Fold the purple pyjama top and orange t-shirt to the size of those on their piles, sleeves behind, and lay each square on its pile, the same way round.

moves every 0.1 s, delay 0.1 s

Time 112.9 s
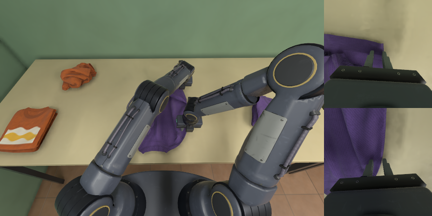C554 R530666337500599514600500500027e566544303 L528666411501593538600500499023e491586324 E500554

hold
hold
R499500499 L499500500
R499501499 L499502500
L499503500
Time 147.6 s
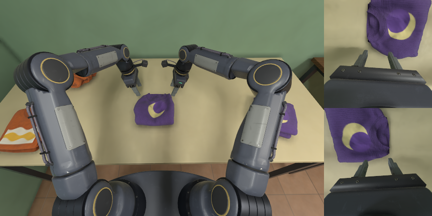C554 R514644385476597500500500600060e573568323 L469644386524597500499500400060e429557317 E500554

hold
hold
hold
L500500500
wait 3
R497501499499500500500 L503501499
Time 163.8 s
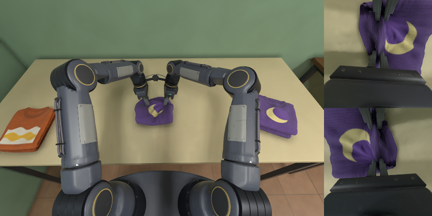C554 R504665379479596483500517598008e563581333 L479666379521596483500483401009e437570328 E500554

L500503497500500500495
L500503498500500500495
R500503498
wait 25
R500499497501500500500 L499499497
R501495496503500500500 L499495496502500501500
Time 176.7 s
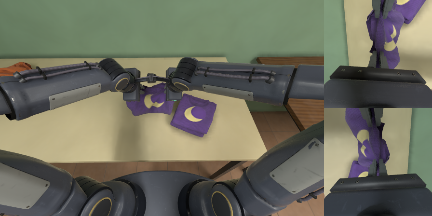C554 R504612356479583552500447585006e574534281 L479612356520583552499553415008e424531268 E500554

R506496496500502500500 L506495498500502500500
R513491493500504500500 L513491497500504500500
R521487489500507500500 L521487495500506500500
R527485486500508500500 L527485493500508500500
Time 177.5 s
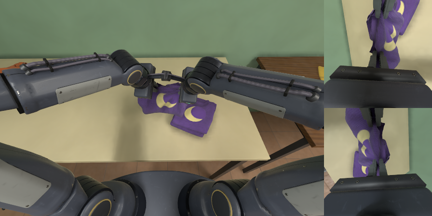C554 R523605346490583555517447583006e578532260 L498605352530583547483553417008e427531271 E500554

R529499481499507500500 L530499488499507500500
R528500481499507500500 L530500487500507500500
R529500480499507500500 L530500487500508500500
R529500480499508500500 L530500486499508500500
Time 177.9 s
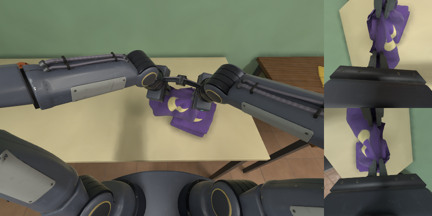C554 R533605340494584554525448582006e579533246 L509605348534584543475552418008e431531276 E500554

R530501478499508500500 L531501484499507500500
R528501479499507500500 L530501483499507500500
R522501482499506500500 L524500486499506500500
R515501487499504500500 L516500490500504500500
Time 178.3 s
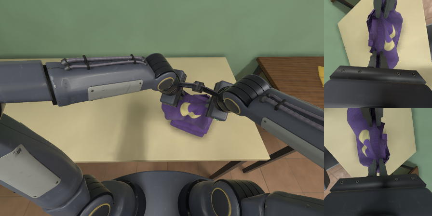C554 R545606332499584554533450580006e577535232 L521606342538585538467550420008e436531280 E500554

R508500493 L509500494
R503499497 L503500497500501500500
hold
hold
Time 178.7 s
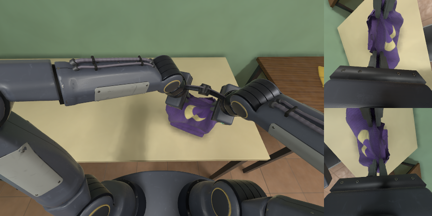C554 R547606330500585553534450580006e577536229 L524606340539585537466550421008e437531281 E500554

hold
hold
R499499499 L498499500
R498499499
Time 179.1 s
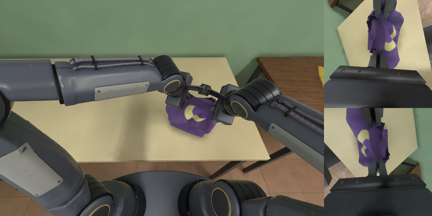C554 R547606330500585553534450580006e577536229 L523606340539585537466550421008e437531281 E500554

hold
hold
hold
hold
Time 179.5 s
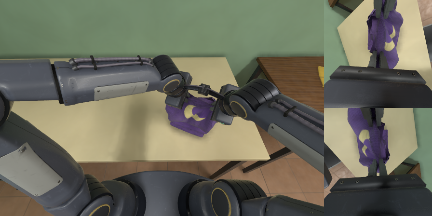C554 R547606330500585553534450580006e577536230 L523606340539585537466550421008e437531281 E500554

R501504500500501500500 L500503500
R502508502499501501500 L501508502499501501500
R502513505497500501500 L502513504497501502500
R503516507496500501500 L502516507496500502500
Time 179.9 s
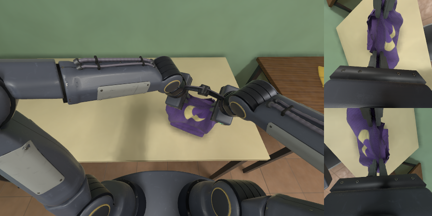C554 R547609331499586551535452580006e577535233 L524609341538586535464548420008e438532284 E500554

R504517508496501502500 L503517508496500501500
R505516509496501502500 L504516509496500501500
R505514510495500502500 L504513510495500502500
R506512512494500503500 L505512512494500503500
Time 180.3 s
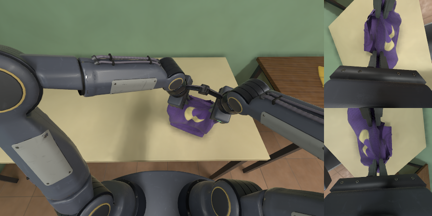C554 R549617335497589545537459583006e578533242 L526617346535589529464541416008e443535291 E500554

R506511514493500503500 L506511514493501503500
R507511515493500503500 L506511515493500503500
R506511515493500503500 L506510515493500504500
R507511514493500503500 L506511515493500504500
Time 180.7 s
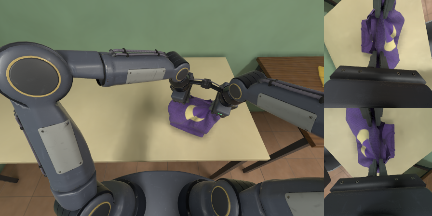C554 R553622342492594534539471588006e578532254 L529622353530594518461529412008e449540301 E500554

R506511514493500503500 L506512514492500503500
R506512513492500503500 L505513513492500503500
R505513512492500503500 L505513512492500503500
R505514511492501503500 L505513512493500503500
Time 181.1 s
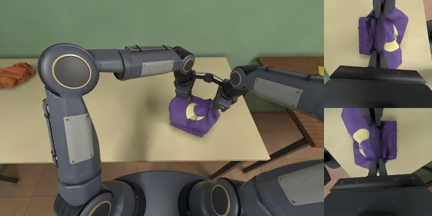C554 R555628348488596523540483590006e579533266 L532628359526596507460517410008e455547310 E500554

R505514511493501503500 L504514511493500504500
R505515511492500504500 L504515511492500504500
R504515511492500504500 L504516510492500503500
R504516510492500503500 L504516511492500503500
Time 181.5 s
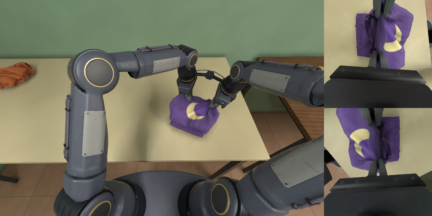C554 R557634353483598513541495591006e581536279 L533634363521598497460506409008e462556318 E500554

R504516509493500503500 L503516509493500503500
R504516509494500503500 L503516508493500503500
R504516508494500502500 L503516508494500503500
R503517508494500502500 L503517508494500503500
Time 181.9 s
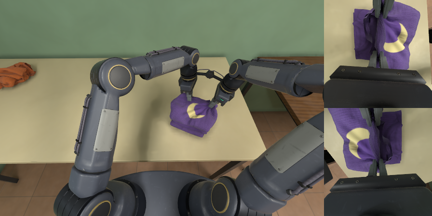C554 R559641357479598503540506591006e583542289 L535641367517598486460494409008e469566324 E500554

R503517507494500503500 L503518507494500503500
R502517506495500503500 L502518506494500502500
R501514504496500501500 L501514504496500502500
R500511501497500500500 L499510501498500501500
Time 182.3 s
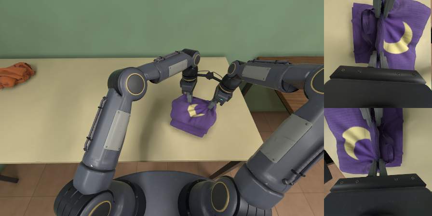C554 R560648360475597496540514591006e584547298 L537648370513597479460485409008e475576327 E500554

R500506499 L499505499
R500503499
hold
hold
hold
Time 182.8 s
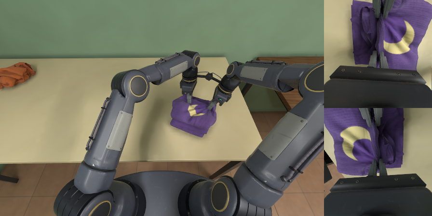C554 R560650360475597494540516590006e584548299 L537650370513597478460485410008e475577328 E500554

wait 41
R500499499 L499498499
R500497499 L500496500
R501496500 L501495501
R502497501501500499500 L502496502
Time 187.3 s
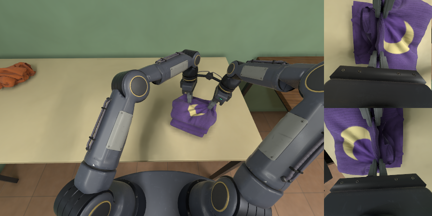C554 R561648360475597494540516590006e584548299 L537649371513597478460485410008e476578328 E500554

R503499502502500499500 L503498503
R504501503 L503501503501500500500
R503503502 L502503502
R501504501 L500504500
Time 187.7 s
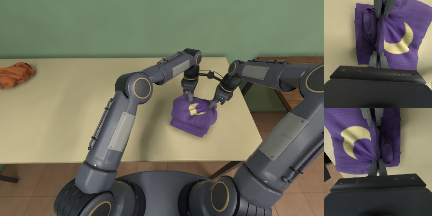C554 R562649362475597496540514591006e585548299 L539649372513597479460485409008e478579328 E500554

hold
R500501499
hold
L499500499
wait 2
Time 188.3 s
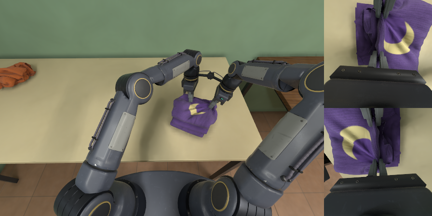C554 R562649362475597496540514591006e585549299 L539650372513597479460486409008e478580328 E500554

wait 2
R500500500501500499506 L499500500500500499510
R500500501 L500500501500500499506
R501501502501500499513 L500500502501500500512
R502501503 L501500502501500500500
R501500503501500499507 L501500503501500499513
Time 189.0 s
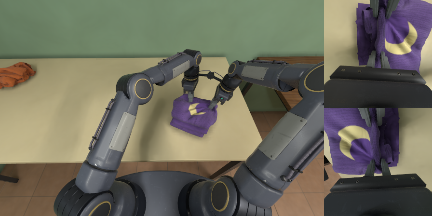C554 R563650363476597497540513591025e585549300 L539650373514597480460487409015e478581328 E500554

R500499502 L500499503501500499500
R500499502501500499506 L500499503501500500511
R500500503 L501499502501500500500
R500500503502500500507 L501500502501500499506
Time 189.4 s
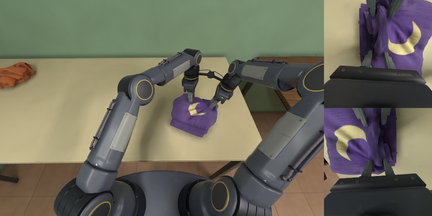C554 R564650364477597498540512591032e584549300 L540650375514597481460488409033e479582328 E500554

R500500503 L501500503
R501499502501500499507 L501500502501500500506
R501500503501500499500 L501500502502500500500
R500500503501500500506 L500500502502500499507
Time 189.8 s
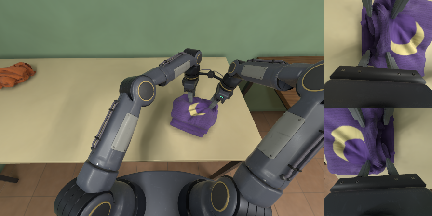C554 R564650366477597499540510591046e585549300 L541650376515597482460489409045e480583328 E500554

R500500503501500500500 L500500503
R500499502501500499500 L501501502
R500500501
L499501499501500500500
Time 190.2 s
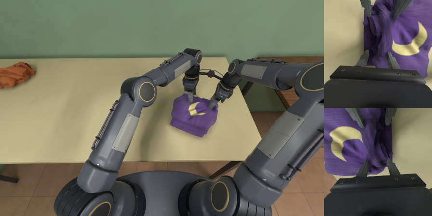C554 R565650367478597500540509591052e584550301 L541651377515597483460490409052e481584329 E500554

L499500499
hold
hold
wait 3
R500492499501499500500 L499491499501500499500
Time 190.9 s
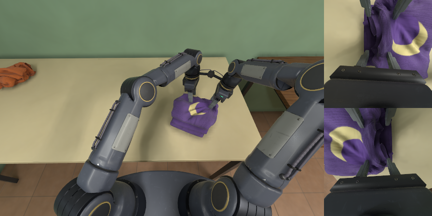C554 R565650367478597500540509591052e584550301 L541651377515597483460491409052e481584328 E500554

R501483499502499499500 L498482500502500499500
R502475498504500499500 L495473500503499498500
R504471496504500499500 L491470499503499498500
R508470490504500500500 L482469499503500497500
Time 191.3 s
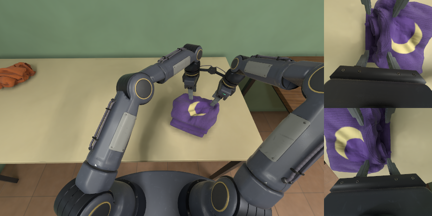C554 R566641366479598504540504592052e584546295 L539641378517598487461495408052e477576327 E500554

R511473484503500501500 L474473499502500497500
R514477478503500501500 L465477499502500497500
R515482475503500500500 L462482499501500497500
R514490474502500501500 L461490498
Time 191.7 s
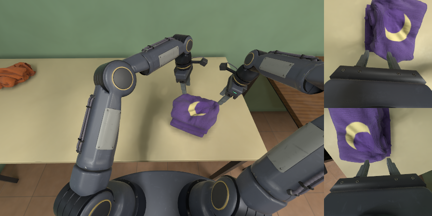C554 R573631357478597510540500592052e585540282 L525631378522597490460499408052e463565325 E500554

R513496474501500501500 L463496497500500498500
R513499473501500501500 L464499494500500498500
R511499472501500502500 L463499491500500498500
R508499475 L469499491499500498500
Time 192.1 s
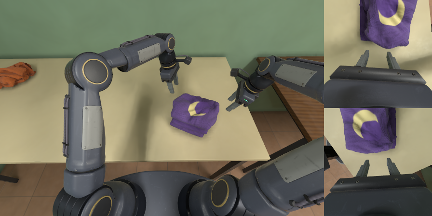C554 R577631348476596511540499592052e585536272 L512631376524596490460500408052e449559322 E500554

R506499481500500501500 L477499494
R503500490 L488500496
hold
hold
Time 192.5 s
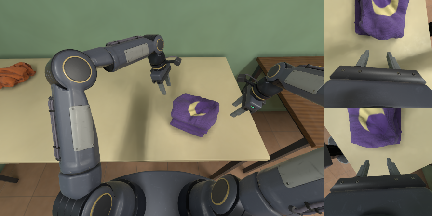C554 R579631343475596511540500592052e584535269 L506631374526596489460500408052e444557320 E500554

hold
R499505499501500501500 L499505499500500499500
R498512499502500503503 L499512498499500497500
R497520500502500505500 L500520498498500495500
R495525501503500506500 L501525497497500494500
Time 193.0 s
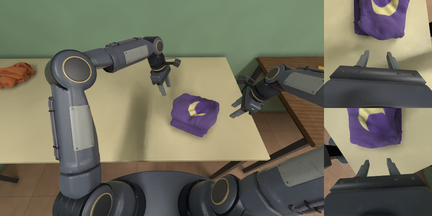C554 R579634343472595513540500592052e585536271 L506634374528595488460500408052e442559322 E500554

R494527501503500507500 L502527497497500493500
R493527502503500507504 L502527496498501493500
R491526502502500505500 L503526496499501495500
R490525502502500503500 L505526495499500497500
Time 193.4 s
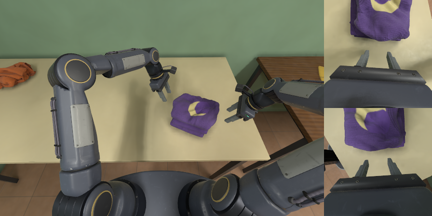C554 R576648344462591516540500592056e590541277 L507648373537591484459500409052e439565326 E500554

R491519503 L506520496
R493514502 L505514496
R495507501 L503506498
hold
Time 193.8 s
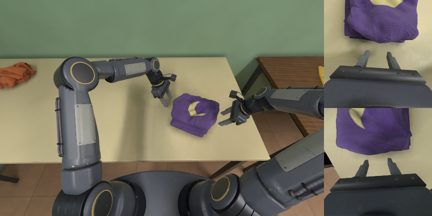C554 R573654345461590517540500592056e592544281 L509654372538591483460500408052e440568327 E500554

hold
hold
R498499500 L501499498500500499500
R496499501 L503499497
R494498502 L506499496
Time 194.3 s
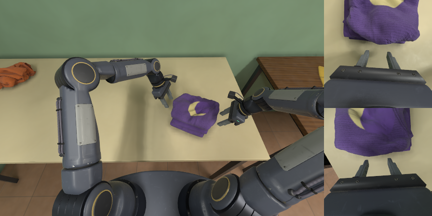C554 R572654346461591517540499592056e592544282 L510654371539591483460500408052e440568328 E500554

R492498503499500500500 L508499495
R491498503 L508498495
R492498502 L507498496
R492496502 L508496496
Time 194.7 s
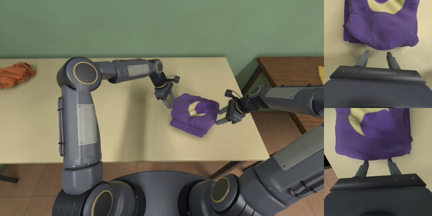C554 R569654347461591516540500592056e591544283 L513654370539591483460500408052e442568327 E500554

R492494502 L508495495
R492493502 L506493496
R492493502 L506493496
R492494502 L507494496
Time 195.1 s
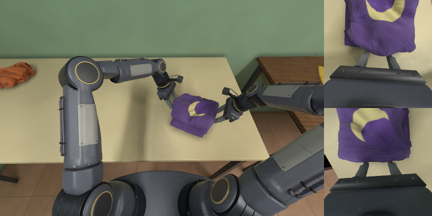C554 R566651348461591516540500592056e590543283 L517651368539591483460500408052e444566327 E500554

R492496503 L508496495
R491497503 L507497496
R491498503 L507498496
R492499502 L506499496
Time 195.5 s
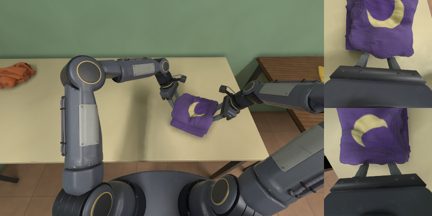C554 R563650350461591516540500592056e589542284 L520651367539591483460500408052e446566327 E500554

R494499501 L505499496
R496499500
hold
hold
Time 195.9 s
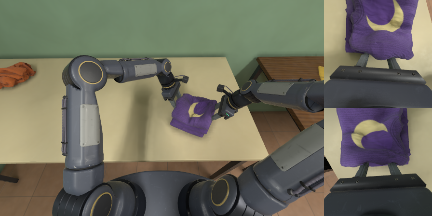C554 R561650350461591516540500592056e589542284 L521651366539591483460500408052e446566327 E500554

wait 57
L501499499
R499499500500501500500 L502499498
R498499500 L503499497
L503498497499500500500
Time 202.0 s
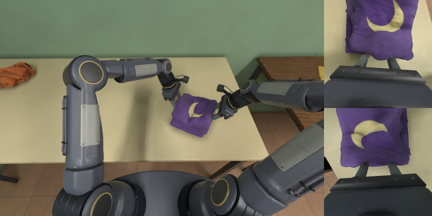C554 R561650351461591517541500591056e589542284 L523650366539591483460500408052e447566327 E500554

R497499499 L504498497
L504498497
R498499499501500500500 L503498498
L502499498
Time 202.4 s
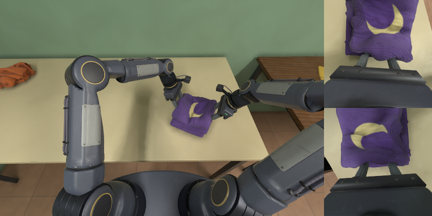C554 R561650351461591517541500591056e588542284 L524650365539590482460499408052e448566327 E500554

R499499500
hold
hold
R499499499
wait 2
R500499499 L499499499
R503499497 L496499501
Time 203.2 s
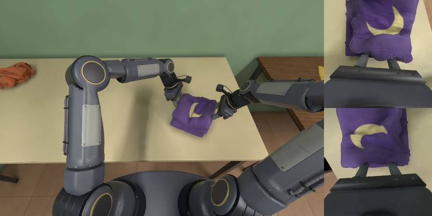C554 R561650351461591517541500591056e588542284 L524650365539590482460499408052e448566327 E500554

R507498496 L491498503
R511497494 L486497505
R514496492 L482496506501499500500
R516495491499499499500 L481495507
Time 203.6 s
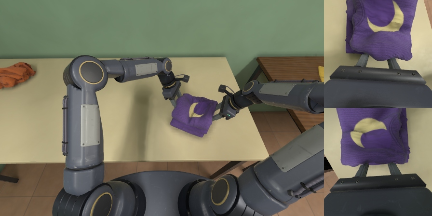C554 R565649349461591517541500591056e589542282 L519649367539591483460500408052e445565326 E500554

R517493491499499498500 L480494507502500502500
R517490492499500497500 L481491507
R516488492499500497500 L482489506501500503500
R514487493498500497500 L484488505501500503500
